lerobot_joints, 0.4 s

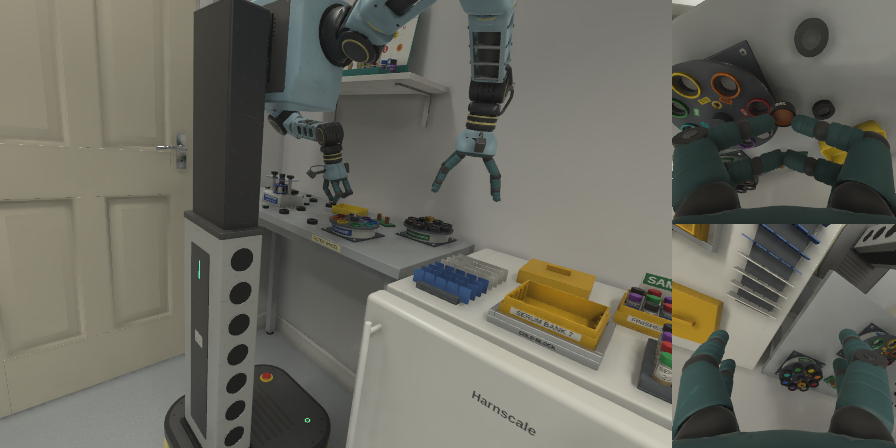R joints 61 120 -86 135 88 -55 -105, 276 -416 1051, 14 9 -99, -51 86 1, 112, tips 19 -66 131, 19 66 131, -19 66 131, -19 -66 131. L joints 51 24 -101 120 31 -85 -8, 289 0 928, 25 -8 -97, 34 94 1, 13, tips 19 14 109, 19 -16 110, -19 -7 105, -19 7 105. Torso joints 857. Base. Camera -471 -755 1130, 69 68 -25, 72 -68 11
{"right_j1.pos": 60.8, "right_j2.pos": 120.0, "right_j3.pos": -86.1, "right_j4.pos": 135.4, "right_j5.pos": 87.6, "right_j6.pos": -55.1, "right_j7.pos": -104.9, "right_grip.pos": 100, "right_thumb_x.pos": 18.6, "right_thumb_y.pos": -65.9, "right_thumb_z.pos": 131.1, "right_index_x.pos": 18.6, "right_index_y.pos": 65.7, "right_index_z.pos": 131.2, "right_middle_x.pos": -18.6, "right_middle_y.pos": 65.7, "right_middle_z.pos": 131.2, "right_ring_x.pos": -18.6, "right_ring_y.pos": -65.7, "right_ring_z.pos": 131.2, "left_j1.pos": 51.5, "left_j2.pos": 23.7, "left_j3.pos": -100.9, "left_j4.pos": 120.0, "left_j5.pos": 31.1, "left_j6.pos": -85.0, "left_j7.pos": -7.6, "left_grip.pos": 12, "left_thumb_x.pos": 18.6, "left_thumb_y.pos": 13.7, "left_thumb_z.pos": 109.3, "left_index_x.pos": 18.6, "left_index_y.pos": -15.8, "left_index_z.pos": 109.8, "left_middle_x.pos": -18.6, "left_middle_y.pos": -6.8, "left_middle_z.pos": 104.7, "left_ring_x.pos": -18.6, "left_ring_y.pos": 6.8, "left_ring_z.pos": 104.5, "t1.pos": 856.6, "forward.pos": 0.0, "left.pos": 0.0, "turn_left.pos": 0.0}

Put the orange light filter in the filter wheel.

{"right_j1.pos": 60.8, "right_j2.pos": 120.0, "right_j3.pos": -86.1, "right_j4.pos": 135.5, "right_j5.pos": 87.5, "right_j6.pos": -55.1, "right_j7.pos": -104.7, "right_grip.pos": 100, "right_thumb_x.pos": 18.6, "right_thumb_y.pos": -65.8, "right_thumb_z.pos": 131.2, "right_index_x.pos": 18.6, "right_index_y.pos": 65.7, "right_index_z.pos": 131.2, "right_middle_x.pos": -18.6, "right_middle_y.pos": 65.7, "right_middle_z.pos": 131.2, "right_ring_x.pos": -18.6, "right_ring_y.pos": -65.7, "right_ring_z.pos": 131.2, "left_j1.pos": 46.9, "left_j2.pos": 11.3, "left_j3.pos": -103.2, "left_j4.pos": 111.2, "left_j5.pos": 27.6, "left_j6.pos": -87.0, "left_j7.pos": -3.3, "left_grip.pos": 0, "left_thumb_x.pos": 18.6, "left_thumb_y.pos": 5.7, "left_thumb_z.pos": 104.3, "left_index_x.pos": 18.6, "left_index_y.pos": -1.8, "left_index_z.pos": 99.8, "left_middle_x.pos": -18.6, "left_middle_y.pos": -3.8, "left_middle_z.pos": 102.7, "left_ring_x.pos": -18.6, "left_ring_y.pos": 3.8, "left_ring_z.pos": 102.5, "t1.pos": 856.9, "forward.pos": -0.1, "left.pos": 0.0, "turn_left.pos": 0.0}
